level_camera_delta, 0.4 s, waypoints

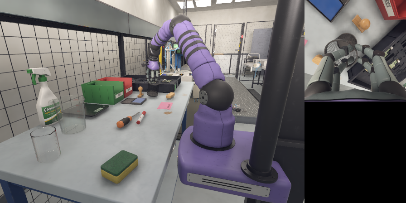R -11 221 1184, -13 97 21, -49 -24 83, 1, tips 18 -11 146, 18 6 146, -18 7 146, -18 -11 147. Camera 339, -1 30 95, 100 2 0

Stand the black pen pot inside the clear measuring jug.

R446404419501475501499t500505498i500494498m500493498r500510496
